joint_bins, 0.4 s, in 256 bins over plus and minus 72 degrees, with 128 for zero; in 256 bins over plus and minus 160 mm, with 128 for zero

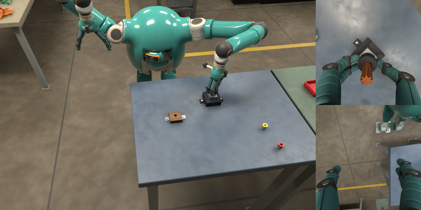R joints 56 136 6 114 -36 101 127, 305 -317 252, 0 0 -100, 0 100 0, 126, tips 0 -75 146, 12 74 147, -12 74 147. L joints 118 87 -72 114 -73 95 -169, 459 267 86, 1 0 -100, -72 69 -1, 39, tips 0 28 145, 12 -28 146, -12 -28 146. Torso joints 377. Base. Camera 1278 -60 912, -66 3 -75, 5 100 0

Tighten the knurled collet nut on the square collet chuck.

128 128 128 128 128 128 128 255 128 128 128 128 128 128 128 128 128 132 129 123 128 129 127 131 93 128 130 128 128 127 128 128 127 128 127 128 128 128
